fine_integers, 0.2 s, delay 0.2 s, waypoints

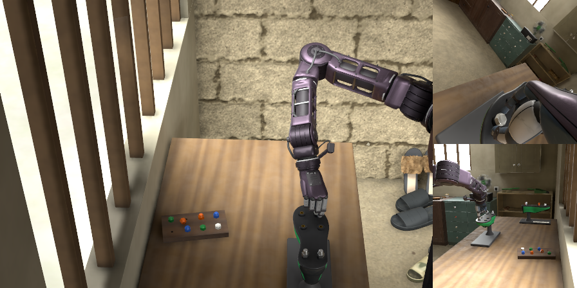R 416 -167 168, 0 0 -100, 34 94 -1, 12, tips 13 22 104, 13 57 105, 6 36 62, -8 34 55, -18 33 50. Base. Camera 1427 904 1451, -44 -68 -59, -83 56 -3
41601,-16665,16762,-5437,-30899,71,1232,1270,2181,10398,1278,5721,10506,564,3626,6183,-822,3372,5549,-1799,3302,5019,0,0,0

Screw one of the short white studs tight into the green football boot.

41421,-16561,16741,1633,-31357,0,1297,1293,2191,10399,1268,5689,10502,559,3652,6090,-823,3373,5553,-1804,3308,4967,6,5,1
